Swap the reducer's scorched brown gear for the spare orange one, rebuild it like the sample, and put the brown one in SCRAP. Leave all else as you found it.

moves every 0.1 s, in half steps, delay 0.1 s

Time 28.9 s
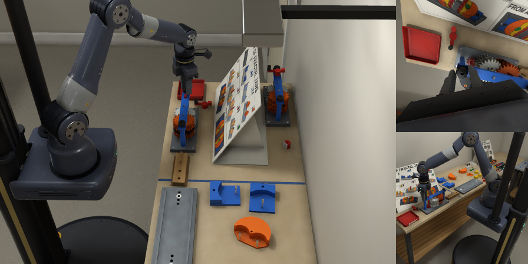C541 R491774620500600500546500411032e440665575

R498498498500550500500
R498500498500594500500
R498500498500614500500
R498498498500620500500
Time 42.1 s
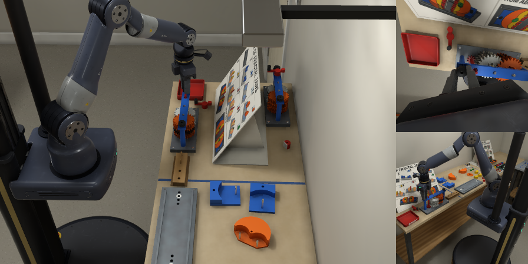C541 R490773620500600500540500408028e440664575

hold
R498498498502526500500
R498498498502568500500
R498498498500600500500
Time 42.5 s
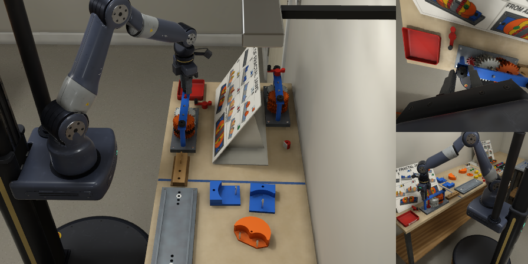C541 R491773620500600500533500405032e440664575

R498500498500610500500
R500500498500610500500
R500498498500612500500
R500498498500612500500
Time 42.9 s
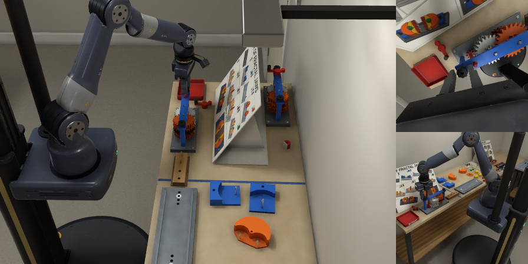C541 R491773620500600500464500407032e440664575

R498498498500610500500
R498498498500612502500
R498498500500612502500
R500500498500610500500
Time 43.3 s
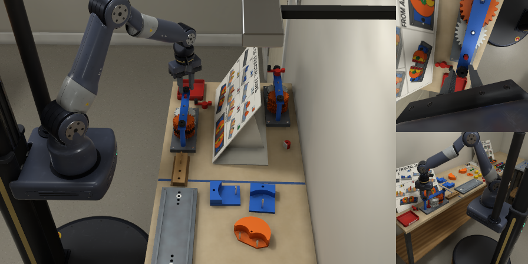C541 R490773620500600500407500464032e440664575

R500500498500610500500
R498498498500612500500
R498498498500610500500
R498500498500612500500
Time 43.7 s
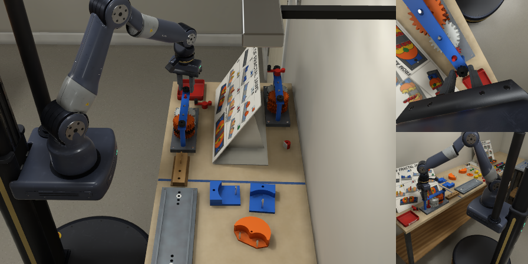C541 R490773620500600500415500553032e440664575

R500500498500612500500
R500498498502612500500
R500498498502610500500
R498498498500612500500
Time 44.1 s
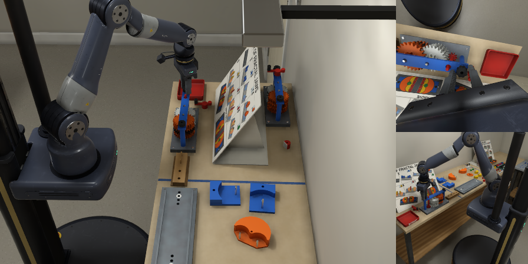C541 R491773620500600500472500596032e440664575

R498500498500612502500
R500500498500610500500
R500498498500610500500
R498498500500586500500
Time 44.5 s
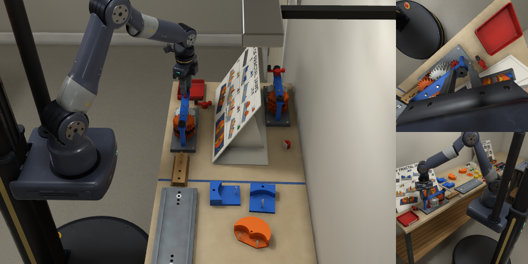C541 R491773620500600500552500586032e440664575

R498498498500542500500
hold
hold
hold
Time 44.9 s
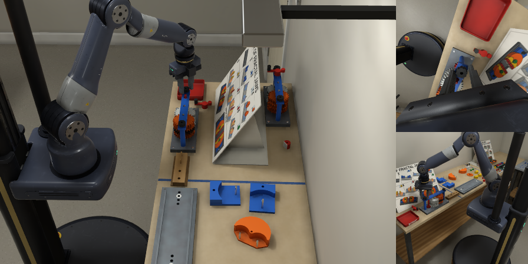C541 R490773620500600500580500559032e440664575

R500498498502500500483
hold
R500498498500500500500
R500498500
R500498500500476498500
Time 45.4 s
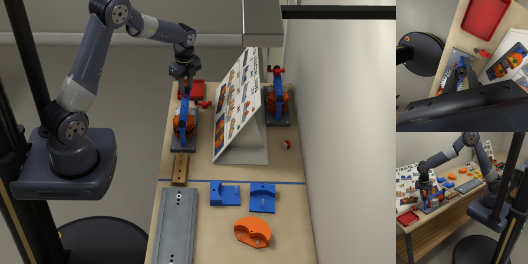C541 R490773620500600500581500559024e440664575

R500498500500432498500
R500498500500402500500
R500498500500392500500
R500498500500390500500
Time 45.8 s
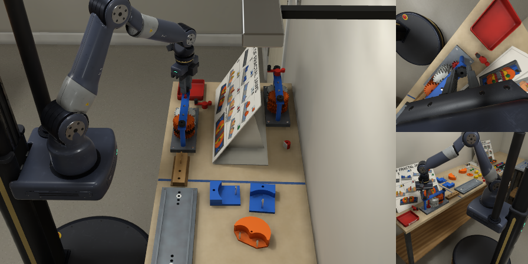C541 R490773620500600500549500587024e440664575

R500498500502388500500
R500498498502390500500
R500498498500392500500
R500498498500392500500
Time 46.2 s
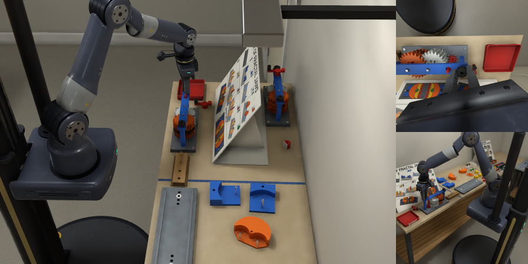C541 R490773620500600500469500595024e440664575

R500498498502390500500
R500498498502390498500
R500498498500390498500
R500498498500392500500
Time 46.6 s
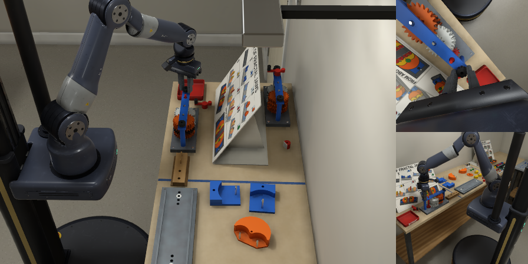C541 R490773620500600500410500543024e440664575

R500498498500390500500
R500498498500390498500
R502498498500392498500
R502498498500392498500
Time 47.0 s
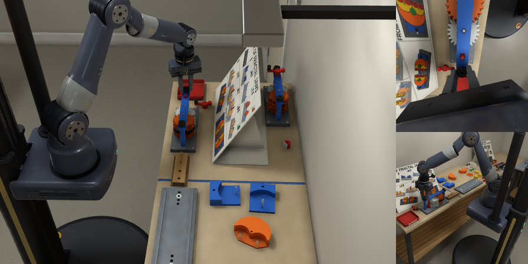C541 R490773620500600500407500464024e440664575

R502498498502390498500
R500498498500390498500
R502498498500390498500
R502498498500390500500
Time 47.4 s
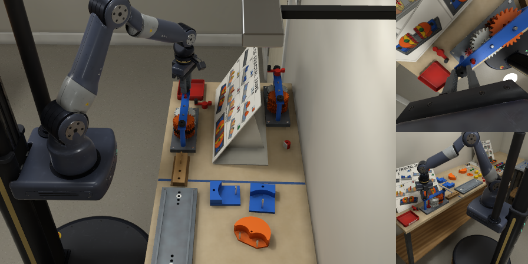C541 R490773620500600500462500408024e440664575

R502498498502392500500
R502496500502416498500
R502492500500460498500
R502490500500488498500
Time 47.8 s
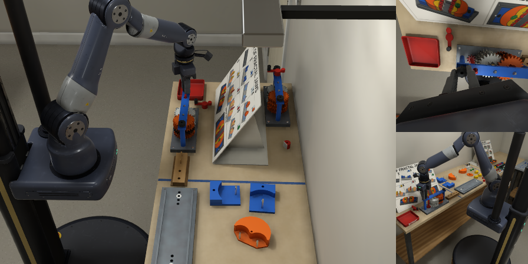C541 R490773620500600500538500408024e440664575

hold
hold
hold
hold
R498486498
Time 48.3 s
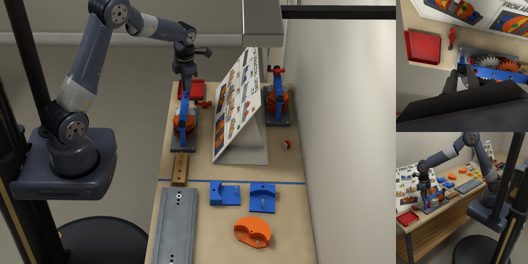C541 R491772620500600500540500408024e439664575

R496472498500504500500
R494466502500518500500
R493470511500538500500
R491486515500562502500
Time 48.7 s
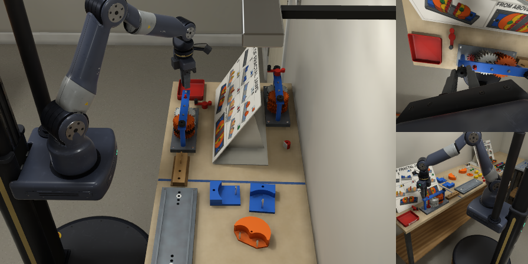C541 R490766621500600500526500403024e437662573

R489502515500580502500
R487512517500588500500
R487516519500592500500
R487520519500592500500
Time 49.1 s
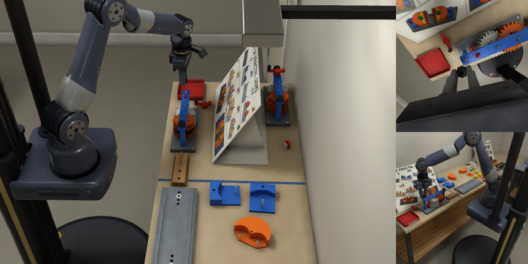C541 R488768625500600500464500407024e437663576

R487520519500592500500
R485522519500592500500
R487524517500594500500
R489526515502592500500
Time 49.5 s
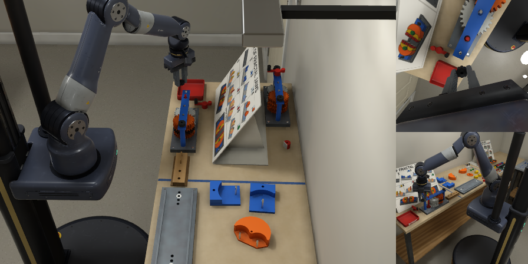C541 R485772629500600500418500443024e437665579

R491530515502588500500
R491536513500572502500
R493546511500554502500
R493554509500528500500
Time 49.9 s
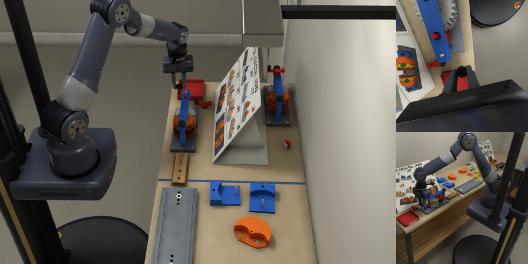C541 R484780633500600500400500498024e439668583

R494564506
R496572502
R498574500502500500500
R498554498
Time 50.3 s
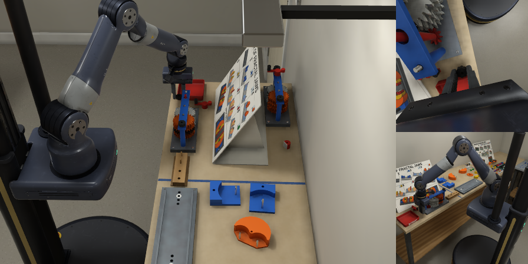C541 R483797634500600500400500506024e444677590

R498530498
R500514498
R500510498
hold
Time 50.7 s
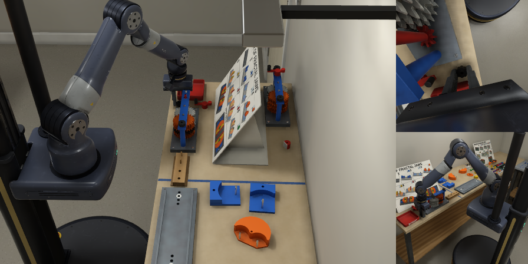C541 R483801634500600501400500506024e445679592

hold
R500498498
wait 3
R498498498500500500515
R498498498500500500509
hold
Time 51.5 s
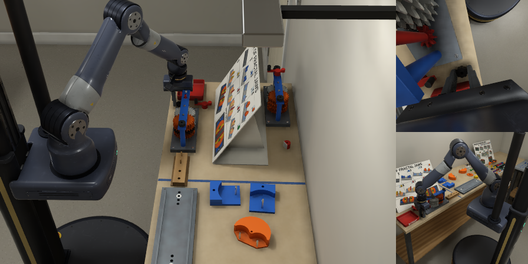C541 R483801634500600500400500506033e445680592

hold
R500490500
R500470500
R498444498
R498422498
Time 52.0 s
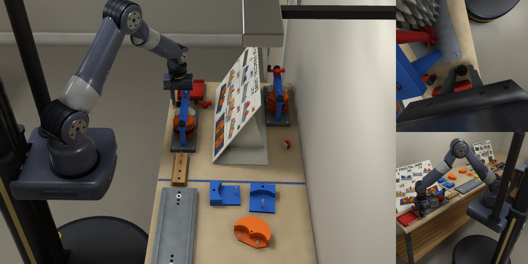C541 R483799634500600500400500506033e445678591

R498410498
R500408498
R500412494
R501418486
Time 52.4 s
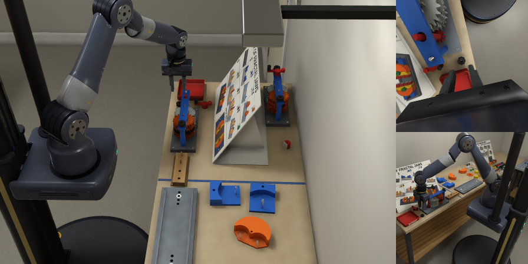C541 R483781634500600501400500506033e439669584

R500430478500510500506
R502448470500530500500
R502464466498552500500
R502476466498572500500
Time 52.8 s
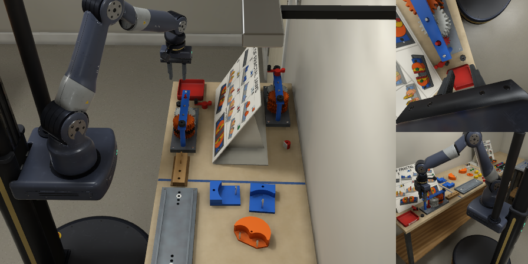C541 R483765629500600501402500522039e434662575

R502482468500584500500
R501486464500588500500
R501492460500588502500
R503494456500590500500
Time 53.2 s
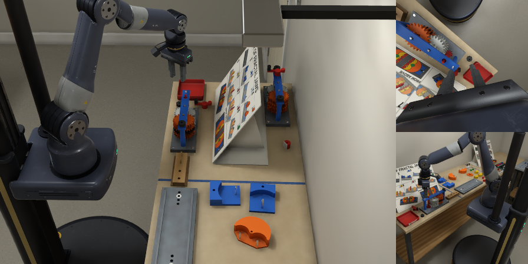C541 R483762623500600500427500568039e432659572

R503496454500590500500
R503496452500590500500
R503498452500588500500
R503500452500588500500
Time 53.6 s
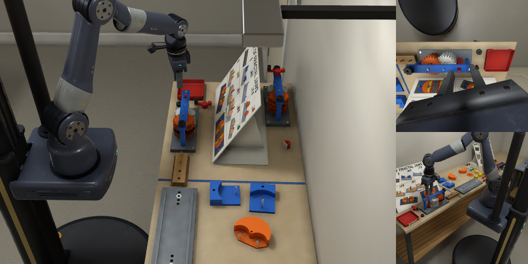C541 R484761613500600500486500599039e431656566

R502500450500590502500
R502498450500588502500
R502498450500590500500
R502500450500590500500
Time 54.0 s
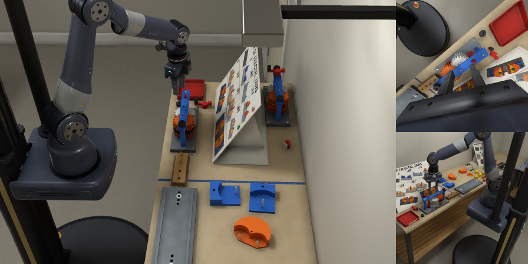C541 R485761603500600500550500587039e429654561

R503498452500588500500
R504498450498590500500
R502498450498590500500
R503500452500590500500
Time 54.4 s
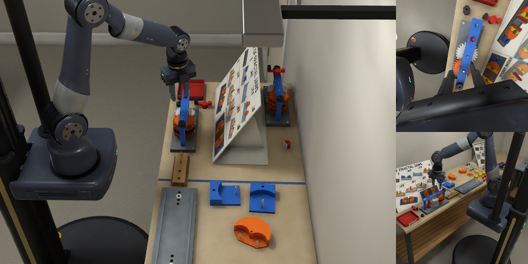C541 R485761592500600500593500537039e428653556

R503500452500590500500
R504498450500590500500
R503500452500588500500
R503502454500588500500
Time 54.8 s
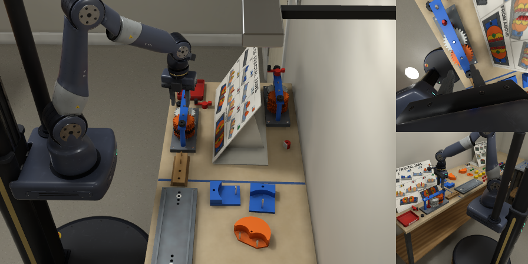C541 R486761582500600500595500470039e426651552

R501510458500580500500
R502526468500558500500
R500532478498534500500
R499520488498516500500
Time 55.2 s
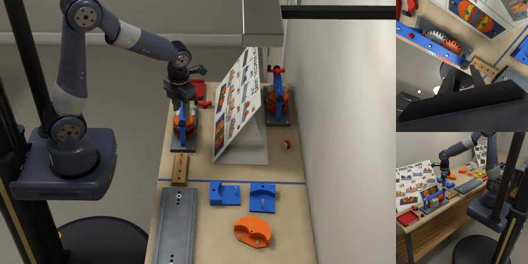C541 R486764574500600501565501424039e427651549

hold
hold
hold
hold
R502518500500500500494
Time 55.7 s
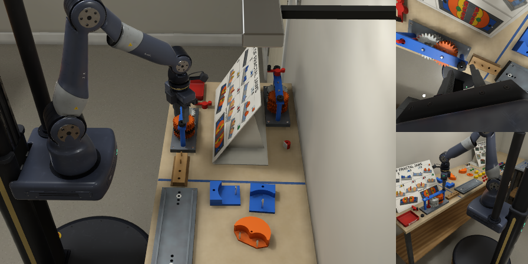C541 R486767572500600500559500419039e428652550

R502536502
R500538502
R500526500
R500512498
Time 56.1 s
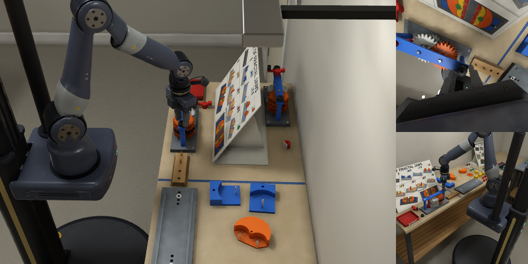C541 R487773573500600500559500419033e432653552

hold
hold
R498498498502500500482
hold
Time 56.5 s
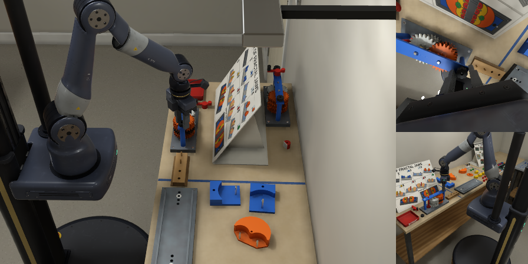C541 R487774573500600500559500419031e433654552

hold
R500498498
hold
hold
R500498498500450500500
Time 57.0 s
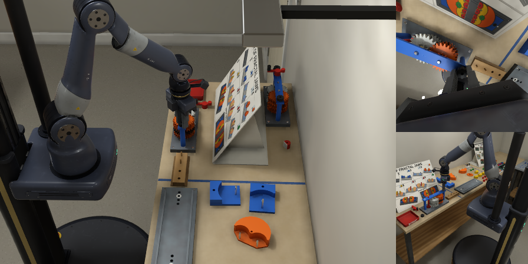C541 R487774573500600501559501419024e433654552

R500498498500400498500
R500498498500382498500
R502498498500382498500
R502498498500382498500
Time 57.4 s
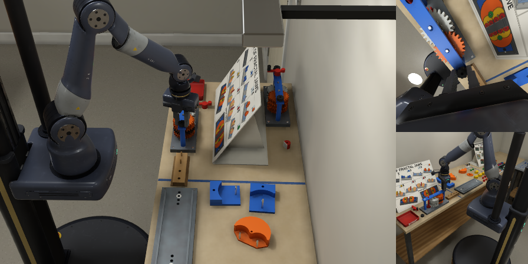C541 R487774573500600500597501476024e433654552

R502498498500382498500
R502498498500380498500
R504498498500378498500
R504498498502380498500
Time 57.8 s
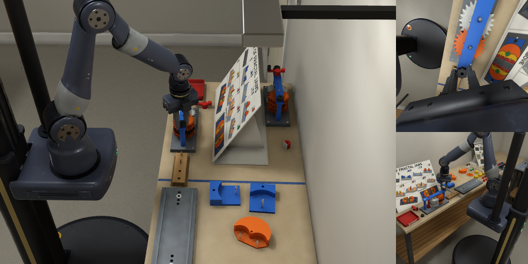C541 R486774573499600500580501559024e433654552

R504498498502382498500
R504498500502382496500
R506498500502382496500
R506498500502380498500
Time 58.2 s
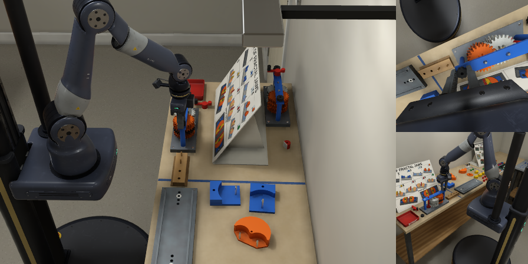C541 R486774573499600500505500600024e433654552

R506498500502380498500
R506498502502380498500
R504498502502380498500
R504498502502380498500
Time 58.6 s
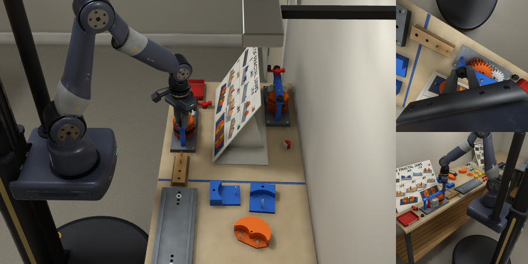C541 R486774572499600499426500567024e433654552

R504498502502380498500
R504498502502382498500
R504498502502382500500
R502498502502380500500
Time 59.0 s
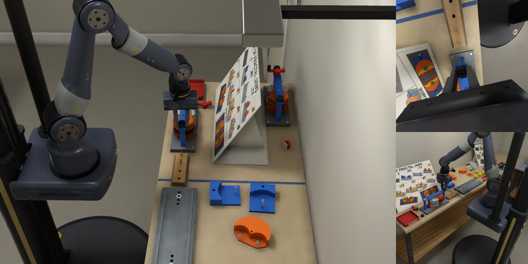C541 R487774572500600499401500486024e433654552

R502498502502380498500
R502498502502380498500
R500498502502380500500
R500498502502380500500
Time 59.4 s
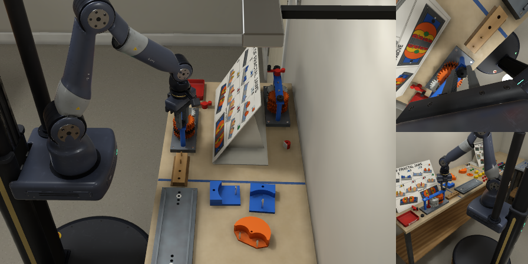C541 R487774572500600499459499409024e433654552

R500498502502388498514
R500498500502432498508
R498498498502474500500
hold
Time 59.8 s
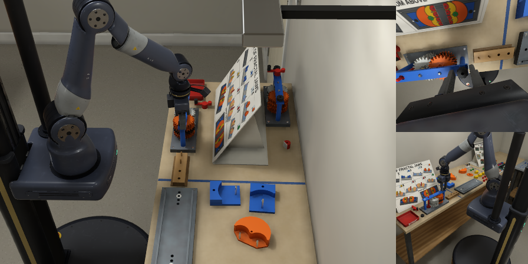C541 R487774573500600500511500401032e433654552

R500500500500508500500
R500500500500550500500
R498500498500594502500
R498498498500616502500
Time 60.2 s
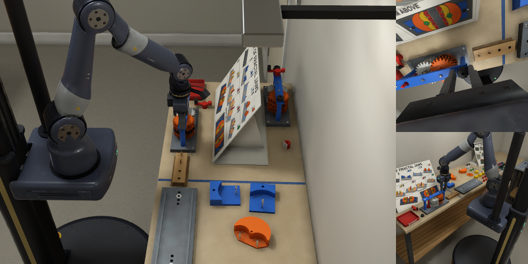C541 R487774573500600500486500401032e433654552

R500498498500618500500
R500498498500618500500
R498500498500618500500
R498500498500618500500
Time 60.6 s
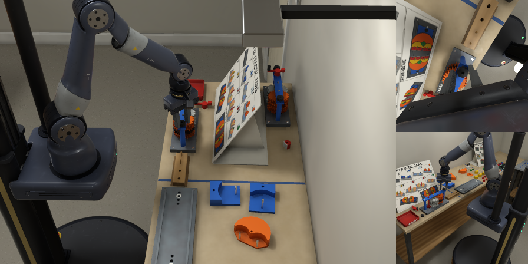C541 R487774573500600500410500457032e433654552

R498500500500618500500
R500498500500620502500
R500498498500620502500
R500500498500618500500
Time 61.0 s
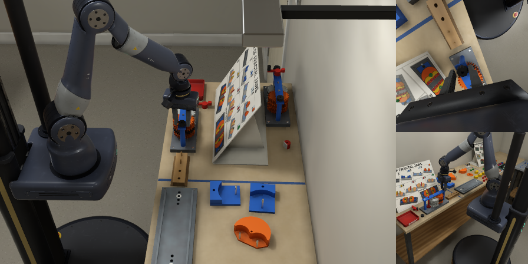C541 R487774573500600500406500533032e433654552

R498500498500620500500
R498498498502618500500
R500498498502618500500
R500500498500620500500
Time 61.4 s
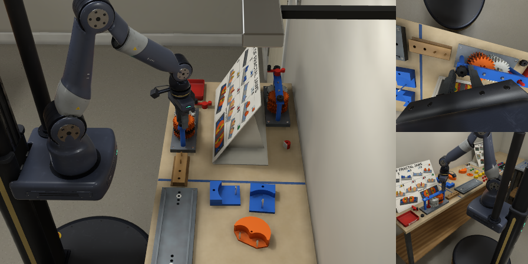C541 R487774573500600500477500597032e433654552

R500500500500618502500
R498498500500618502500
R498498498500620500500
R498500498500618500500
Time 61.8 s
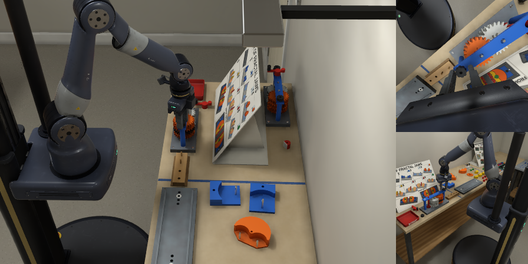C541 R487774573500600500551500586032e433654552

R500500498500620500500
R500498498500618500500
R498498498500618500500
R498500500502620500500
